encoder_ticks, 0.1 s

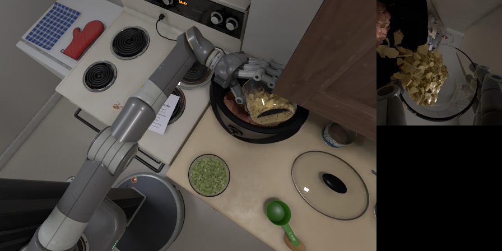R joints -83 68 19 34 124 -120 -54, 355 740 317, 98 -10 -16, 18 27 95, 136, tips 0 -84 177, 30 80 180, 0 75 178, -30 71 179. Torso joints 812. Camera 359 423 879, -26 20 -94, 84 54 -12
1104,2824,2262,2430,3453,684,1428,136,0,-84,177,30,80,180,0,75,178,-30,71,179,812

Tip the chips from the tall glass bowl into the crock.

1095,2838,2249,2427,3421,677,1384,120,0,-61,181,30,71,181,0,61,180,-30,58,180,812
